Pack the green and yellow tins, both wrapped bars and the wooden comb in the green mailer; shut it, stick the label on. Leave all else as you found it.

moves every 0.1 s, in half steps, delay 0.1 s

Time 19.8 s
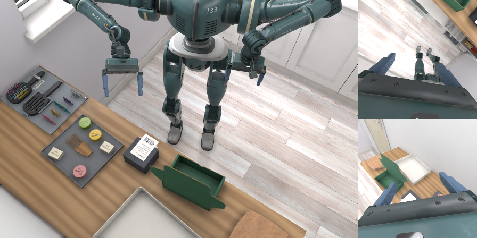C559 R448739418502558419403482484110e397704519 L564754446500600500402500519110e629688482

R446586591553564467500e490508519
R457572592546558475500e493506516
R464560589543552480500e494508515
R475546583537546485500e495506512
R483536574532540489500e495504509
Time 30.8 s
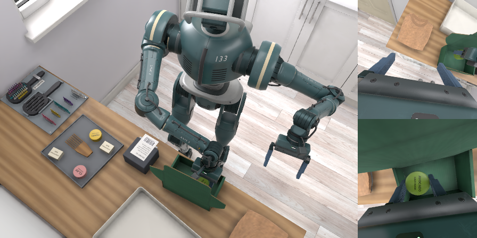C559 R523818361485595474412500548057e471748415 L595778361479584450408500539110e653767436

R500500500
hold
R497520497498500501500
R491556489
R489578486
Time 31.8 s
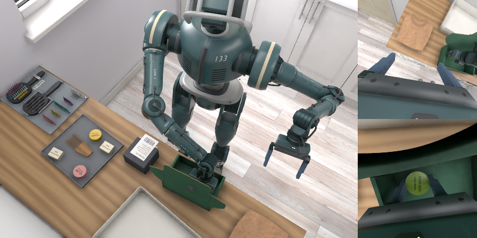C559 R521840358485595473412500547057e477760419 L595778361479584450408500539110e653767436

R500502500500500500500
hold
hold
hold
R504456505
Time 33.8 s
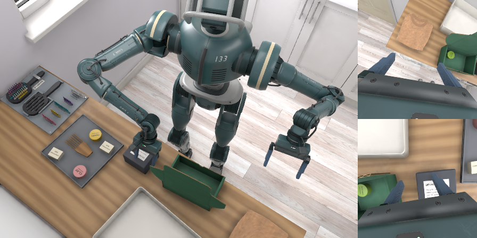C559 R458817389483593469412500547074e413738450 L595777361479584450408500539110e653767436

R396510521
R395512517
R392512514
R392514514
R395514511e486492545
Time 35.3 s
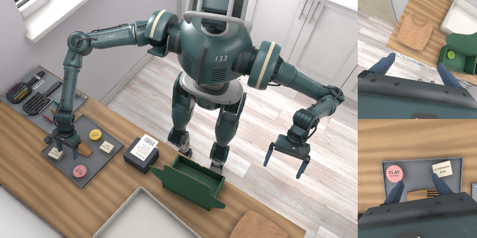C559 R375826400483593468412500547074e402737480 L595778361479584450408500539110e653767436

R403502530497498503500
R441502520
hold
hold
R502500499
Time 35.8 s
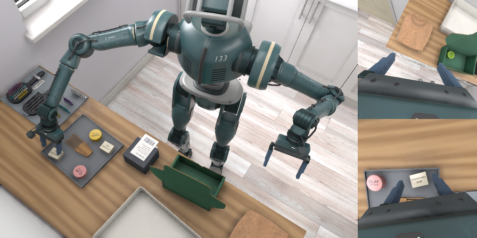C559 R358826405483593467411500546074e402741481 L595778361479584450408500539110e653767436

R500506500498500501497
R500536500500498500500
R500564500501496502500
R500568497501496502497
R500554500
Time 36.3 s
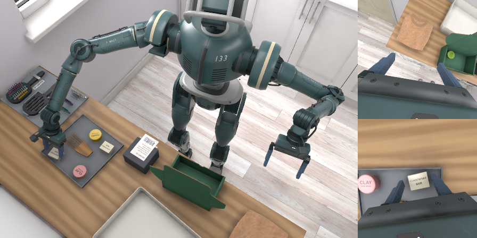C559 R358837405483593467410499544068e404747476 L595778361479584450408500539110e653767436

R501530502500500500497
hold
hold
R500500500500500500497
hold
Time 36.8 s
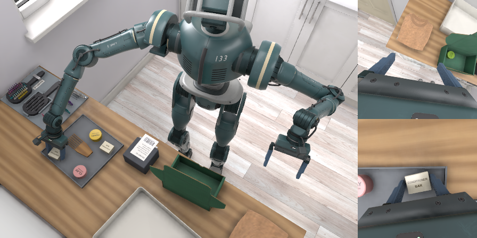C559 R358841405483593467410499544062e405750475 L595778361479584450408500539110e653767436

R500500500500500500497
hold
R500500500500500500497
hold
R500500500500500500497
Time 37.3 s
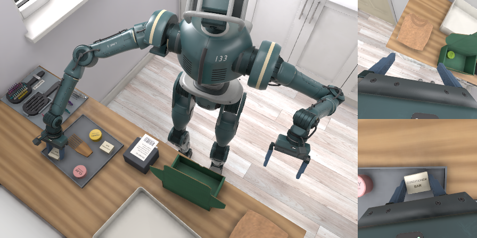C559 R358841405483593467410499544055e405750475 L595778361479584450408500539110e653767436

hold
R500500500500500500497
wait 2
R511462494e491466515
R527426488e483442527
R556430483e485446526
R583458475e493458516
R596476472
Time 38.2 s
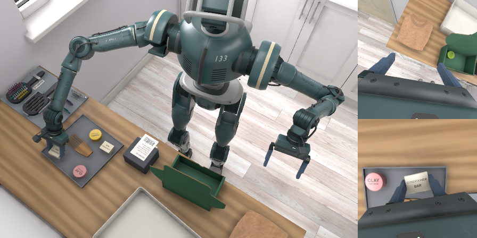C559 R367829402482593467410499544055e402739480 L595778361479584450408500539110e653767436

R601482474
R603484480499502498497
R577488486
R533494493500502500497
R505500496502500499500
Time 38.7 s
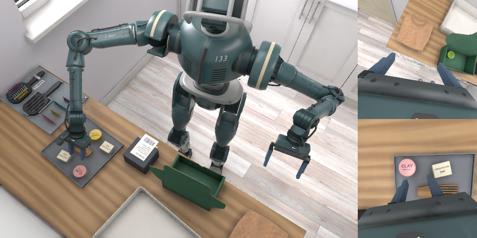C559 R391824397482592466411499545046e402736480 L595778361479584450408500539110e653767436

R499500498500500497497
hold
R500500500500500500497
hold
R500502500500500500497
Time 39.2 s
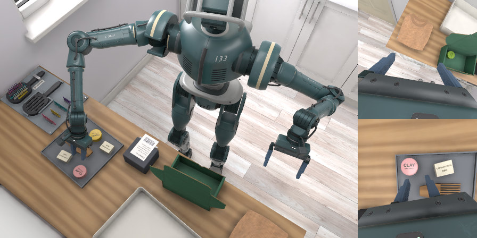C559 R390824396483593467411499545040e402736479 L595778361479584450408500539110e653767436

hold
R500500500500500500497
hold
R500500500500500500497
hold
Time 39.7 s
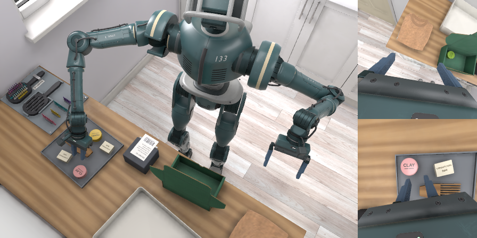C559 R390824396483593467411499545031e402736479 L595778361479584450408500539110e653767436

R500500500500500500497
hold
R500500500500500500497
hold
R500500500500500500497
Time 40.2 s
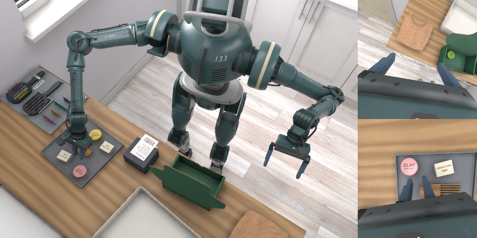C559 R390824396483593467411499545025e402736479 L595778361479584450408500539110e653767436

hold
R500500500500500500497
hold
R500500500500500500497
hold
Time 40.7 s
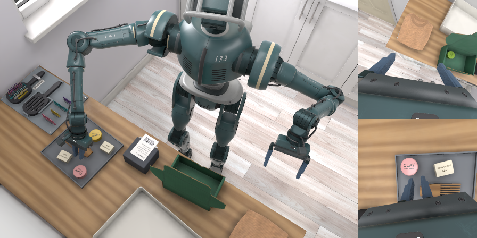C559 R390824396483593467411499545016e402736479 L595778361479584450408500539110e653767436

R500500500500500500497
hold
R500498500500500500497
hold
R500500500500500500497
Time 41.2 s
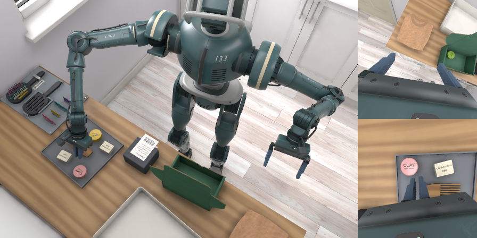C559 R390824396483593467411499545010e402736479 L595778361479584450408500539110e653767436

hold
R486500501502500499540
R447498508503498497540
R410500517507496496540
R397508526509496495540
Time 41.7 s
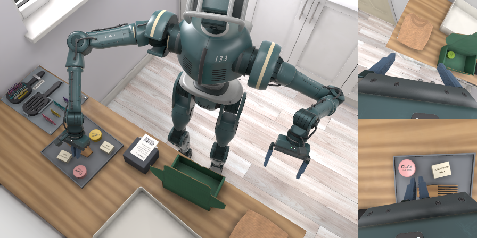C559 R383824397484593468410500544018e402737479 L595778361479584450408500539110e653767436

R414512527507496496540
R452508517503498497540
R487502506500500500533
hold
R500500500
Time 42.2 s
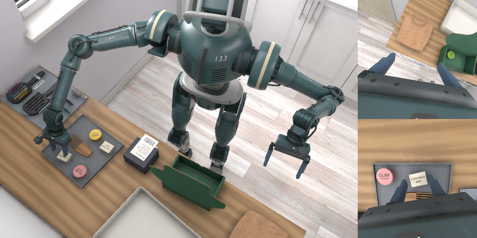C559 R368826402487595472410501543063e403740479 L595778361479584450408500539110e653767436

hold
R502520499501500502497
R503554500e507520476
R504572502501498502497e510530471
R503564500
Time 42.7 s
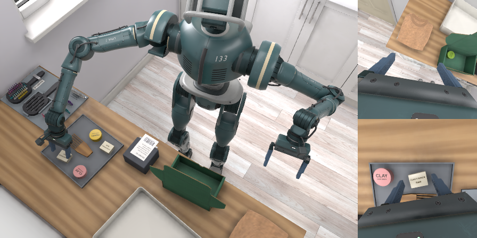C559 R369833402486595472410500543068e404743475 L595778361479584450408500539110e653767436

R502544499500500500497
R500520500
hold
hold
R500498500500500500497
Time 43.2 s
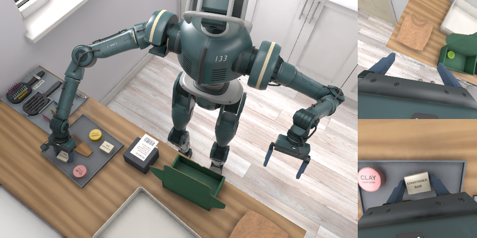C559 R369841402486595473410499543065e405747472 L595778361479584450408500539110e653767436

hold
R500500500500500500497
hold
R500500500500500500497
R500500500
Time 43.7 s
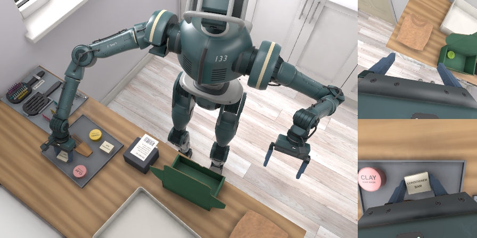C559 R369841402486595473410499543056e405747472 L595778361479584450408500539110e653767436

R500500500500500500497
hold
hold
R500500500500500500497
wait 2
R510462500
R526426497
R555424491
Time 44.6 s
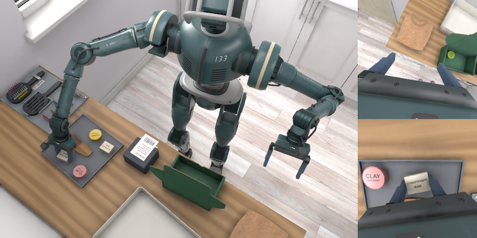C559 R371833401486595472410499543055e403742476 L595778361479584450408500539110e653767436

R585448490e491458518
R599466485
R601474487500502500500
R604478487
R604480487
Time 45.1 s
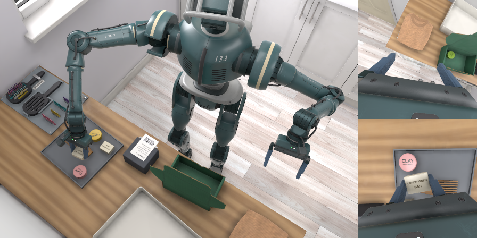C559 R397823398485595473410499543055e402735479 L595778361479584450408500539110e653767436

R602482486e504490476
R605484486500502497500e506488469
R604486487
R605486486
R604490487
